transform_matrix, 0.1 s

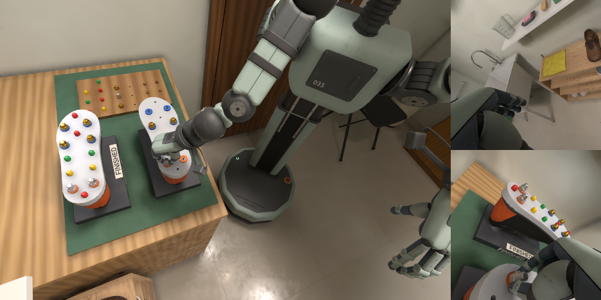R 511 -337 189, 0 0 -100, 27 -96 0, 3, tips 12 29 104, 13 51 105, 5 38 53, -8 36 47. L 546 136 379, 0 0 -100, -100 0 0, 81, tips 13 10 103, 18 -89 104, 3 -89 105, -11 -90 102. Base. Camera 750 -158 737, -53 -8 -84, -38 91 15
right matrix: 0.962 0.273 -0.001 0.511 0.273 -0.962 -0.004 -0.337 -0.002 0.003 -1.000 0.189; gripper: 0.003; thumb: 0.012 0.029 0.104; index: 0.013 0.051 0.105; middle: 0.005 0.038 0.053; ring: -0.008 0.036 0.047
left matrix: 0.000 -1.000 -0.002 0.546 -1.000 0.000 0.000 0.136 0.000 0.002 -1.000 0.379; gripper: 0.081; thumb: 0.013 0.010 0.103; index: 0.018 -0.089 0.104; middle: 0.003 -0.089 0.105; ring: -0.011 -0.090 0.102
base: 0.000 0.000 0.000

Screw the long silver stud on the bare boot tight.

right matrix: 0.975 0.222 0.006 0.510 0.222 -0.975 -0.002 -0.337 0.005 0.003 -1.000 0.189; gripper: 0.000; thumb: 0.017 0.060 0.088; index: 0.019 0.021 0.089
left matrix: 0.000 -1.000 -0.001 0.546 -1.000 0.000 0.000 0.136 0.000 0.001 -1.000 0.379
